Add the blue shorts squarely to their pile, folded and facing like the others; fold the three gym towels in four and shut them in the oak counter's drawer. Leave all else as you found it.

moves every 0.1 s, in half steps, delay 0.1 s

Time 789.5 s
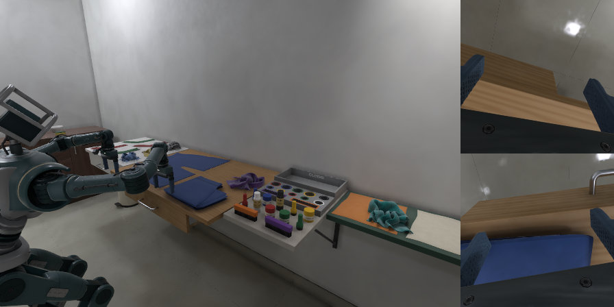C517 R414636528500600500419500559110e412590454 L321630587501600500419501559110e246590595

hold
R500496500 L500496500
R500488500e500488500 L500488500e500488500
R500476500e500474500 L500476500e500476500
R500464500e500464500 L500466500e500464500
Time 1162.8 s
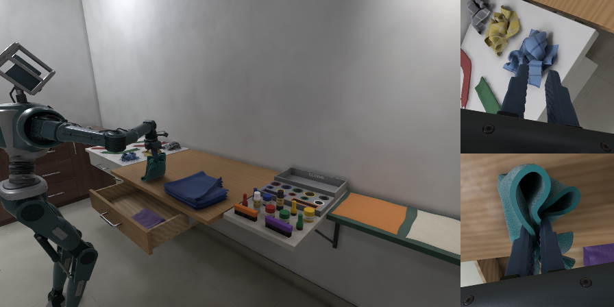C517 R387614590502598519574512434008e373565506 L274607668568557547481575436020e166548647

R472450510495500493500
R469450504497500493500
R466452497497500493500
R469462489497500493500
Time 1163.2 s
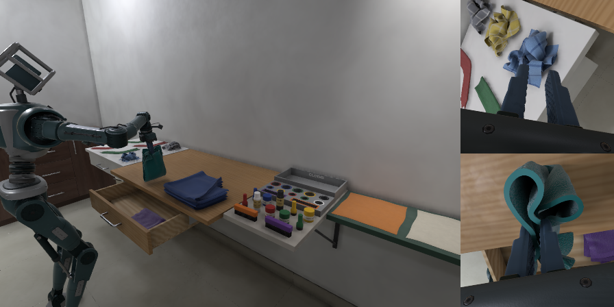C517 R380603592506598517575507434008e374561509 L274607668568557547481575436020e166548647

R474470484497500495500
R477480474497500495500
R476488468
R474492460498500498500
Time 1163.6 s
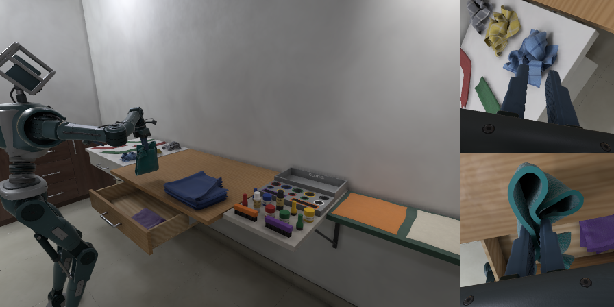C517 R375598589509598515575503434008e374559507 L274607668568557547481575436020e166548647

R471494453498500498500
R469494451
R469496449498500498500
R473498452498500498500
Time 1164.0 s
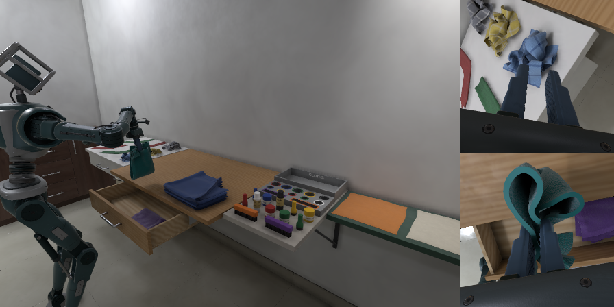C517 R368596578511598515575502434008e374558499 L274607668568557547481575436020e166548647

R474498454498500498500
R476502456
R478508454
R483516453
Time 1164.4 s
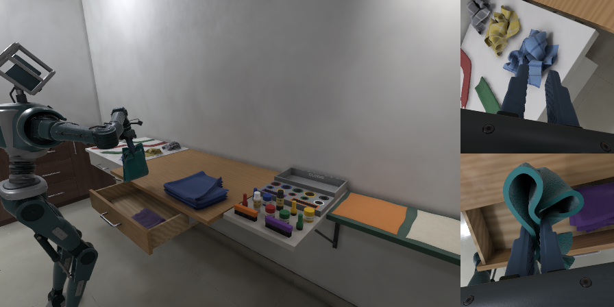C517 R363596568512598515575500434008e372557489 L274607668568557547481575436020e166548647

R485524453
R488528456
R490532458
R493534465
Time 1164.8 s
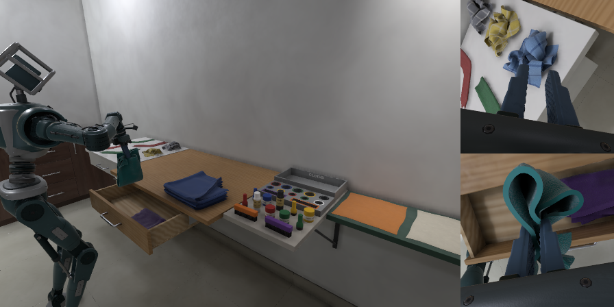C517 R360601558512598514575500434008e369556478 L274607668568557547481575436020e166548647

R498534473498500498500
R501536482
R500538488498500498500
R501540490498500498500
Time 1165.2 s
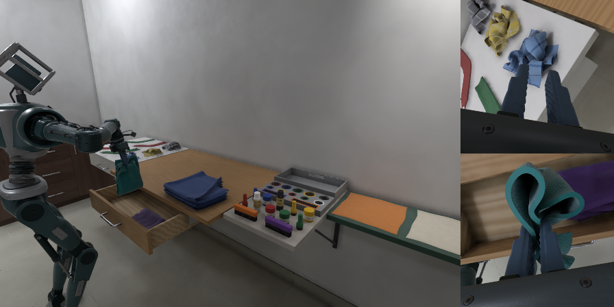C517 R359609553513598514575499434008e365556472 L274607668568557547481575436020e166548647

R501542490498500498500
R501544492498500498500
R501548492498500498500
R501552494496500497500
